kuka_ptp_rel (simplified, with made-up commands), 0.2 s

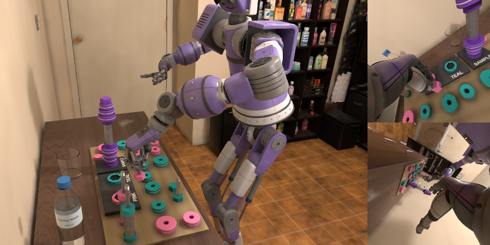R joints -42 56 38 108 -21 59 -14, 329 -352 204, 94 30 -15, -30 95 0, 96, tips 15 -12 123, 21 106 124, 4 106 125, -13 107 122. L joints 109 64 -116 109 43 -47 71, 508 275 127, -1 -1 -100, -100 -3 1, 4, tips 15 -37 124, 23 -54 125, 7 -57 125, -10 -42 57. Torso joints 485. Base. Camera 666 1133 677, -30 -85 -42, -95 32 3

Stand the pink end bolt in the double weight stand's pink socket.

R: PTP_REL {A1 -0.06, A2 -0.02, A3 0.19, A4 0.13, A5 0.01, A6 -0.04, A7 0.08}
L: PTP_REL {A1 -1.62, A2 -5.40, A3 0.58, A4 -8.95, A5 0.86, A6 -1.04, A7 4.81}
L: GRIP(0.0)
L: SET_middle({middle_x -0.4, middle_y 1.1, middle_z -0.4})
L: SET_ring({ring_x 0.0, ring_y -1.0, ring_z -0.5})
